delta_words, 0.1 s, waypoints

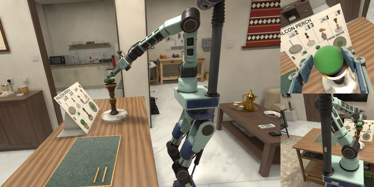R -228 201 1062, -77 62 16, 21 0 98, 76. Camera 525, -2 30 95, 100 6 0

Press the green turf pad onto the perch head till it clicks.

R right 2 away 6 tipaway 0 close 14
